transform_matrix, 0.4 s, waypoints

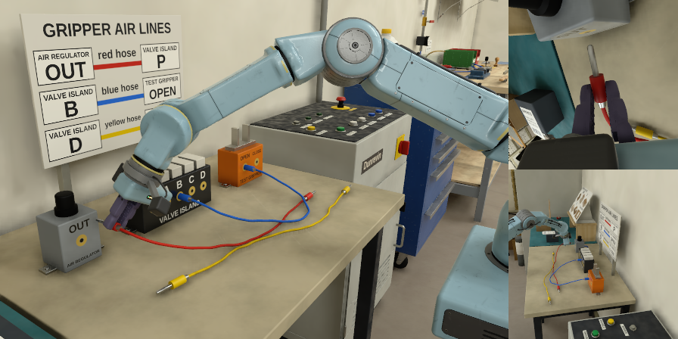R 677 442 96, 32 47 -82, 0 -87 -50, 13. Base. Camera 84 876 436, 53 -78 -33, -82 -57 1
matrix: 0.949 -0.004 0.316 0.677 -0.160 -0.868 0.470 0.442 0.273 -0.497 -0.824 0.096; gripper: 0.013
base: 0.000 0.000 0.000

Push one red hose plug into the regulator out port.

matrix: 0.951 0.002 0.310 0.681 -0.154 -0.864 0.479 0.464 0.269 -0.503 -0.822 0.064; gripper: 0.001
